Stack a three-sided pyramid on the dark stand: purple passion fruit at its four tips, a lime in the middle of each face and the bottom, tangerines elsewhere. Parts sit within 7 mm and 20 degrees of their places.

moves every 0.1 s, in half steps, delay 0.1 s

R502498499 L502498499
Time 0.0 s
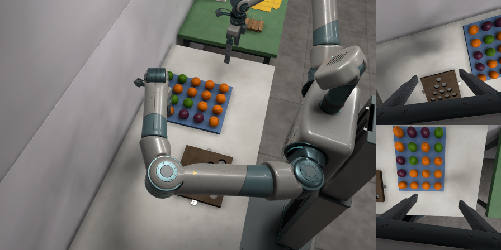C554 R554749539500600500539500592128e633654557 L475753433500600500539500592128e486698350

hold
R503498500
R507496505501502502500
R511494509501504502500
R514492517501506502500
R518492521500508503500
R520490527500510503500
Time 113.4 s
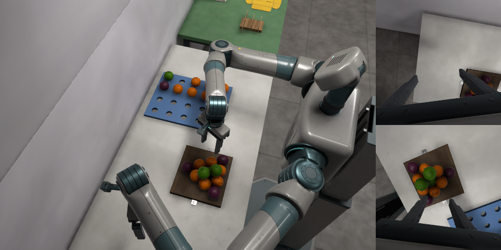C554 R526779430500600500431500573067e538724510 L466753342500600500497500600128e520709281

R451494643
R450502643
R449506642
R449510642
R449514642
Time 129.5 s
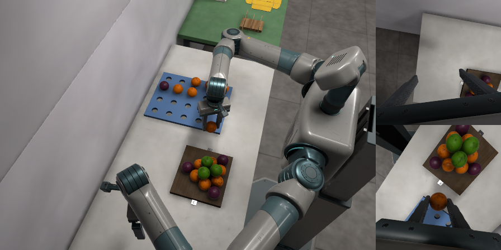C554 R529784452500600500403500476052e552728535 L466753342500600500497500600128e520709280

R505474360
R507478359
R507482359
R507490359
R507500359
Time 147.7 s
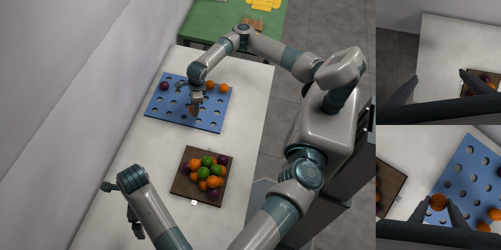C554 R512795483499600501484499599053e566732550 L466753342500600500497500600128e520709280

R558482370499464498500
R558484370499464498500
R558484370499464498500
R557486372497462500500
R558486373497462500500
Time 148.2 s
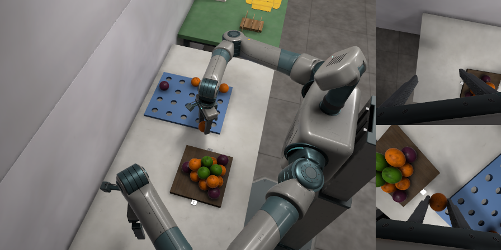C554 R523792457500600500459500591053e554732537 L466753342500600500497500600128e520709280

R558490373498462501500
R560492372500462500500
R556496374500464500500
R551506387499470498500
R541514408499480498500
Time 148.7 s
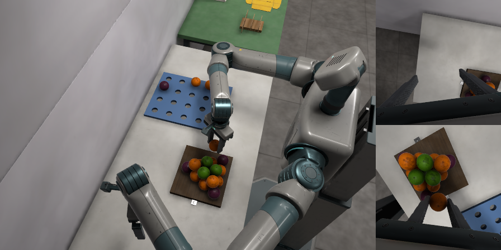C554 R534790431500600500437499577053e542732517 L466753341500600500497500600128e520709280

R528514443
R515506472
R508500491498498501500
hold
R503498500
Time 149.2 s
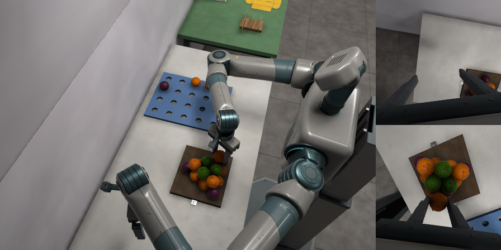C554 R538792421500600500432500573053e537734505 L466753342500600500497500600128e520709281

hold
R501512502
R500534503
R501546504
R501544504
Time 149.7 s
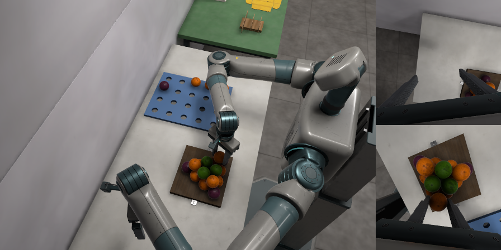C554 R538795421500600500431500573053e537736506 L466753341500600500497500600128e520709280

R503530503
hold
hold
hold
R503500500500500500514
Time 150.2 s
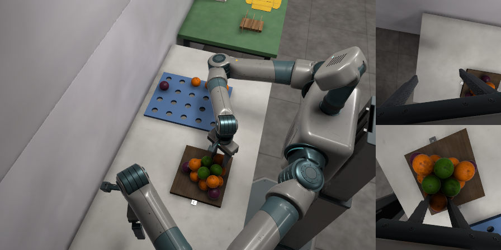C554 R538800421500600500431500573053e538740506 L466753342500600500497500600128e520709280

hold
hold
R501498502
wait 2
R502470506
R503440513
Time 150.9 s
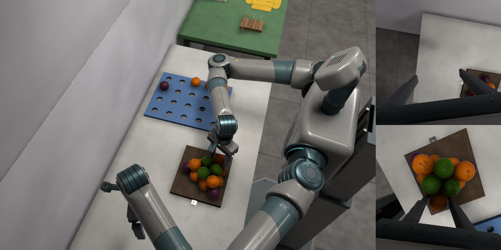C554 R538801421500600500431500573067e538740506 L466753342500600500497500600128e520709280

R504412539
R507406567
R510420599
R512440620
R514464635
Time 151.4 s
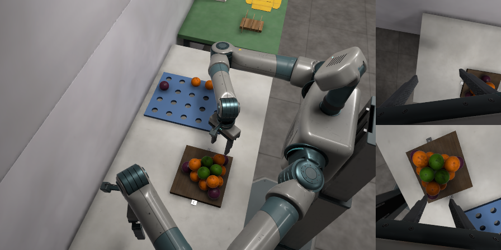C554 R538785433499600499431500573067e540730515 L466753341500600500497500600128e520709280

R516482641
R517496642
R517504642
R517510642
R517514642
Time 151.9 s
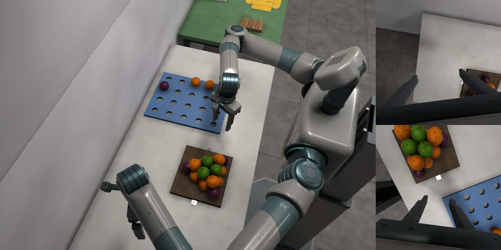C554 R541782461500600499431500573067e557728541 L466753342500600500497500600128e520709280

R519518641
R520522640
R520524640
R520526640e630500574
R520528640
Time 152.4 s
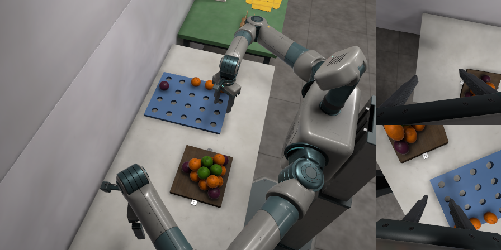C554 R544786489500600499431500573067e582730562 L466753342500600500497500600128e520709280

R520528640
R520528640
R522530638
R525532638
R524534634
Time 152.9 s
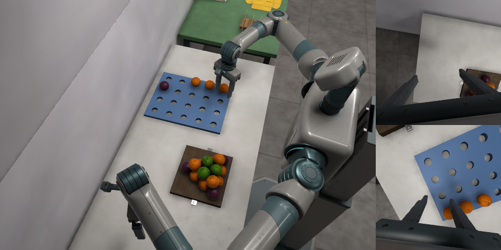C554 R548793517500600499431501573067e609730574 L466753342500600500497500600128e520709280

R522536620
R518534597
R515526561e541494505
R509512532e517492501
Re502498499
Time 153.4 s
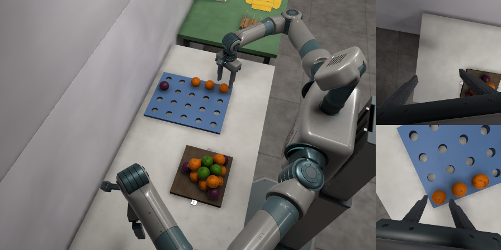C554 R551800538500600499431501573067e627731577 L466753342500600500497500600128e520709280

hold
hold
hold
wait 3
R500498497
hold
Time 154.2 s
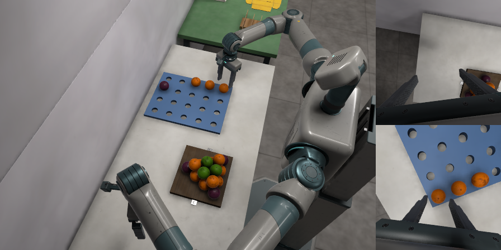C554 R552800539500600500431500573067e628730577 L466753342500600500497500600128e520709280

hold
hold
hold
R503532500
R501564502501498502497
R504576502
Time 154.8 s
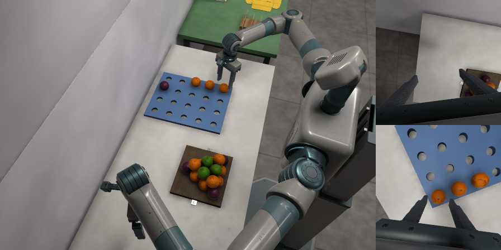C554 R551802538500600500431500573067e627730577 L466753342500600500497500600128e520709280

R503564500501500502497
R503536500500500500500
hold
hold
R502500499500500500497
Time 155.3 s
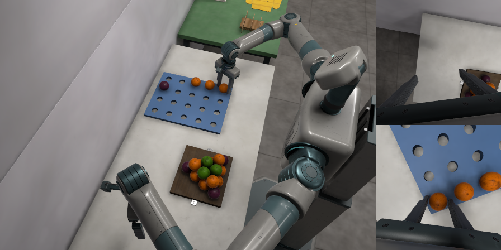C554 R552812539500600500431500572061e627735576 L466753342500600500497500600128e520709280

R502500499500500500496
R502498499500500500497
hold
R503498500501500502497
hold
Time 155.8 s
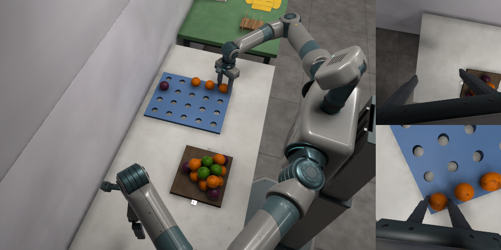C554 R551812538500600500431500572054e627735576 L466753342500600500497500600128e520709280

hold
R501498502500500500500
hold
hold
hold
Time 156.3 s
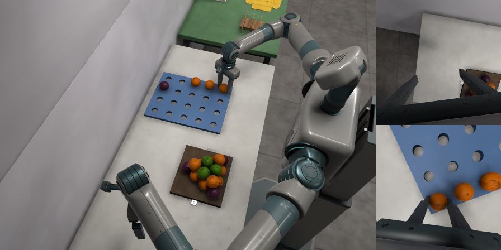C554 R552812539500600501431500572053e627735576 L466753342500600500497500600128e520709280

hold
R499476483
R495454463
R488438427e448482497
R485438398
R481444378
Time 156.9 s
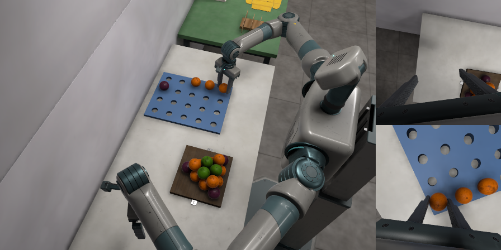C554 R550805532499600501431499572053e624734576 L466753342500600500497500600128e520709280

R479450366
R479456363
R481460362
R481464362
R478464362
